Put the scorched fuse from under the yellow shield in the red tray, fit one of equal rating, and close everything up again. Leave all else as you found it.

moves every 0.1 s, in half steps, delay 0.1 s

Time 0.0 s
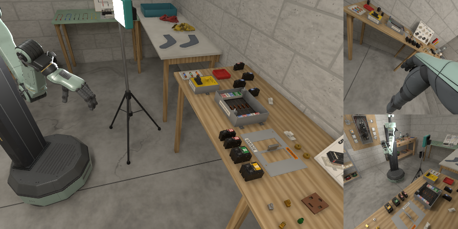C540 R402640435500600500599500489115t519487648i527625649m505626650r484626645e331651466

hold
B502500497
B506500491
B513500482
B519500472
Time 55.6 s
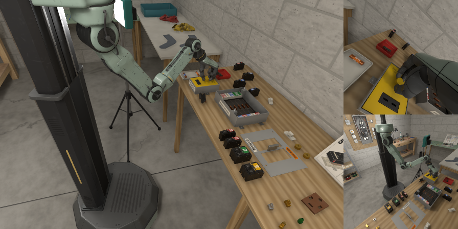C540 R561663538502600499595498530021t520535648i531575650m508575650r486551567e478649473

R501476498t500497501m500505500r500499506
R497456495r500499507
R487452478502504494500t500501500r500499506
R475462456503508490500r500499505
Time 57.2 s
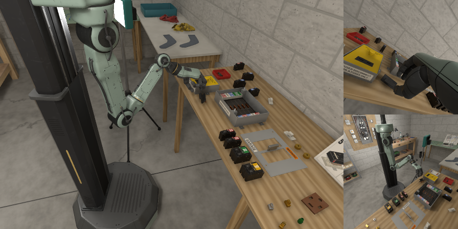C540 R540658499535594502594465504030t520532649i531581650m508581650r487549580e444665442

hold
R498504501500502492500
R496508505500504484500
R494512507500504477500
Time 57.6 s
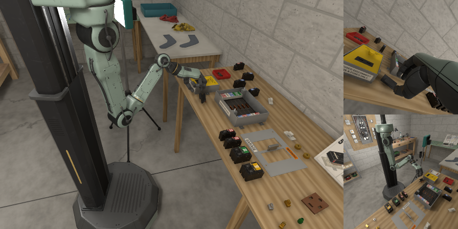C540 R540659499537593501593463504030t520532649i531581650m508581650r487549580e443665441

R492514508500506471500
R492516508501506467500
R492516508501506467500
R494518509501504467500
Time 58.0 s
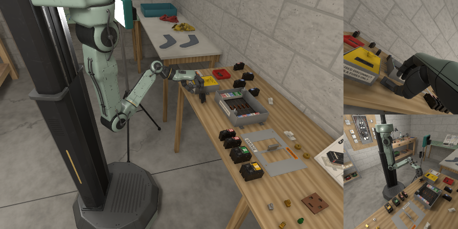C540 R539661500555584499584445500030t520532649i531581650m508581650r487549580e436666434

R497520510500504469500
R499518510499504475500
R502518507499502479500
R512524503502502486500
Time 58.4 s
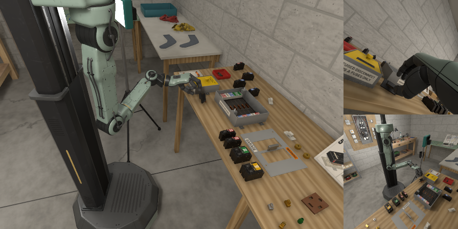C540 R539664502572569496569428498030t520532649i531581650m508581650r487549580e433666429

R521530499500502492500
R523526498
R521520499
R519516499
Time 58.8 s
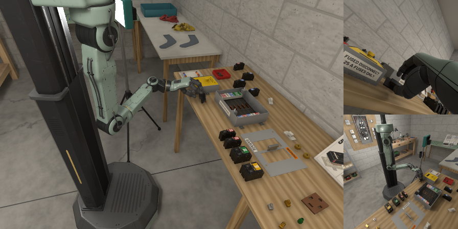C540 R543670503577563496563423497030t520532649i531581650m508581650r487549580e433666429

R517514498
R511508499
hold
hold
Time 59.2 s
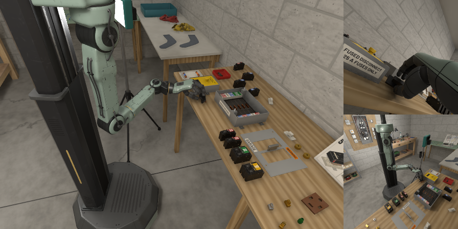C540 R547673502577563495563423497030t520532649i531581650m508581650r487549580e434666431

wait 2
Rt500503500i500499500m500498500
Rt500506500i500495500m500495500
Rm500495500
Rt500505500i500495500m500494500
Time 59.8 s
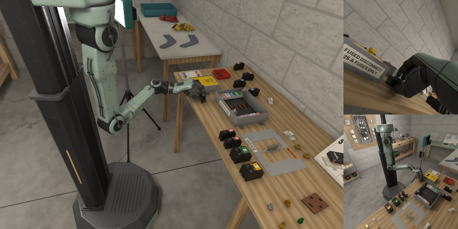C540 R546673502577563496563423497023t520536649i531578650m508578650r487549580e434666431

Rt500505500i500495500m500494500
Rt499505500i500495500m500494500
Rt499505500i500495500m500494500
Rt500501500i500495500m500499500
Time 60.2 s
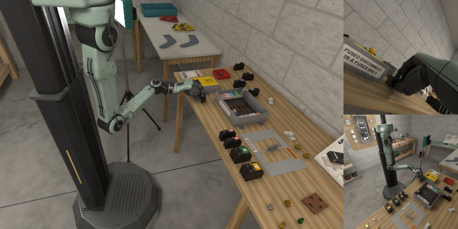C540 R546672502577563496563423497012t520541649i531572650m508571651r487549580e434666431

Rt500506498i500498499m500497498
Rt501516494i499494497m500493496r500500497
Rt502525491i498490496m499489495r500500496
Rt503526490i498488496m499487494
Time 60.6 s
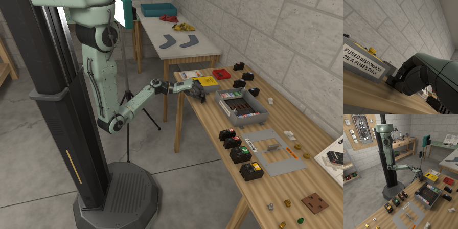C540 R546673502577563496563423497009t520542649i531571650m508570650r487549578e434666431

R500496500r500500497
R500482500r500500497
R500464500r500500497
R500444500r500501497
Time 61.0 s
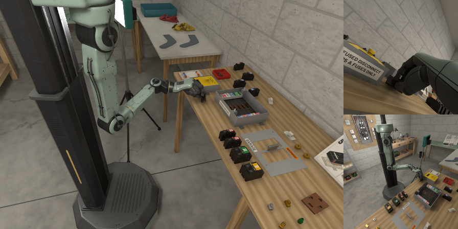C540 R546671502577563496563423497008t520543648i531570650m508570650r487549574e434666431

R499428504501500502500r500501497
R500428515499496512500
R503438526496492522500r500501497
R505452535496490530500
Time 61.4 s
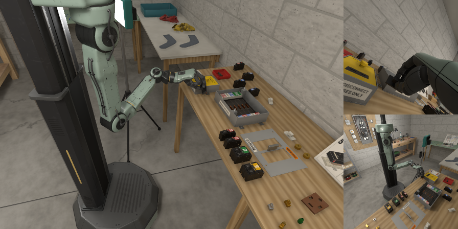C540 R546656505573568497568427499008t520543648i531570650m508570650r487550570e436666434

R503466540497488532500
R503476540497486534500r500501499
R505480541495488534500
R505480541495488534500
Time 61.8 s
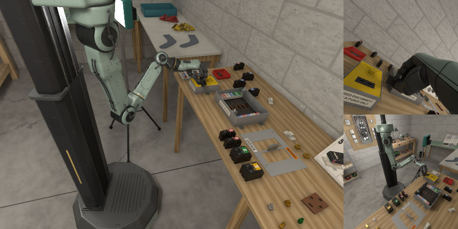C540 R547650513554584501584446507008t520543648i531570650m508570650r486551568e446665447

R505482541497488534500
R506482539497488532500
R504482538495488532500
R505482536496488530500
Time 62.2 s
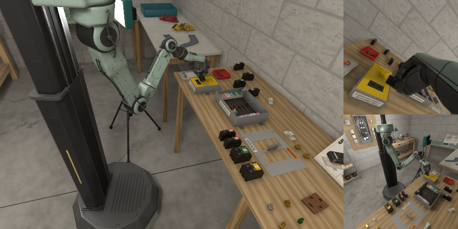C540 R547646522531595502594469517008t520543648i531570650m508570650r486551568e459660461

R505484535498490529500
R506486533498490529500
R504488532497490526500
R503490526497492520500
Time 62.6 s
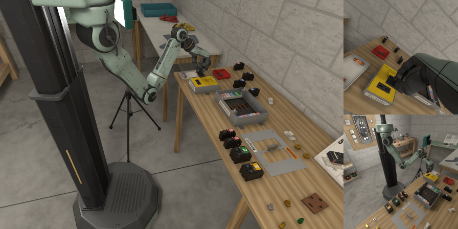C540 R547644530509600501596491525008t520543648i531570650m508570650r486551568e472652473

R503492518498494514500
R502494509500498508500
hold
hold
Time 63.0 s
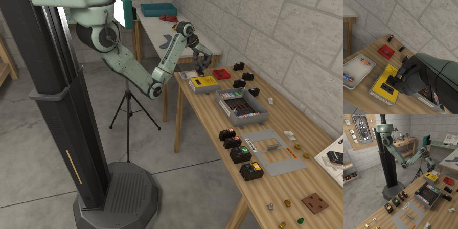C540 R547642534500600499596500529008t520543648i531570650m508570650r486551568e478647478

hold
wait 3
R498520499502500499500t503524491i497487495
R498540499502498499500
R499544498501498498500
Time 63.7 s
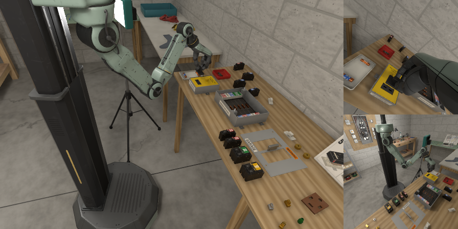C540 R547644534500600500596500528008t520543648i531570650m508570650r486551568e477648477

R498538499
R498534499502500499500
R500526500
R501522498
